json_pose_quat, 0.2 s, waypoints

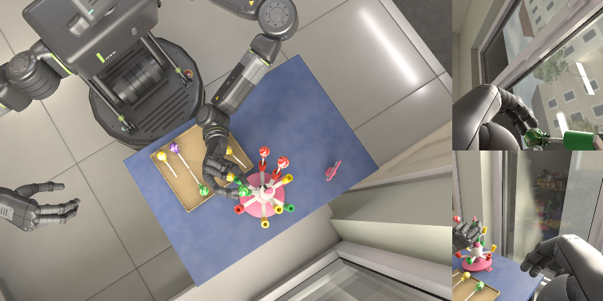R 401 -330 1063, 22 63 -74, 93 8 35, 47, tips 15 16 124, 23 77 126, 7 78 125, -10 40 66, -21 39 60. L 639 -31 1013, 92 14 36, 2 92 -39, 20, tips 15 -29 124, 24 -64 125, 6 -64 125, -10 -43 56, -22 -42 51. Camera 667 -87 1899, -13 10 -99, 67 74 -1
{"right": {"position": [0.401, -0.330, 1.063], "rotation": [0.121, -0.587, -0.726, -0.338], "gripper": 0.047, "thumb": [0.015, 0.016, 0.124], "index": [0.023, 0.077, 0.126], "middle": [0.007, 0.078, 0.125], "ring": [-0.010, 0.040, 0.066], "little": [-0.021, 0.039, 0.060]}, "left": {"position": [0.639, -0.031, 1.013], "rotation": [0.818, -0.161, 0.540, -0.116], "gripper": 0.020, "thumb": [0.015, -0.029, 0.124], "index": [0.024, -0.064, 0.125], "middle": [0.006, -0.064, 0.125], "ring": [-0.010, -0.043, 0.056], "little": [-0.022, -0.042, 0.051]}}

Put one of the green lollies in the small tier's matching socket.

{"right": {"position": [0.401, -0.329, 1.063], "middle": [0.007, 0.078, 0.126]}, "left": {"thumb": [0.015, -0.028, 0.124], "index": [0.024, -0.065, 0.125], "middle": [0.006, -0.065, 0.125], "ring": [-0.011, -0.042, 0.056], "little": [-0.021, -0.042, 0.051]}}
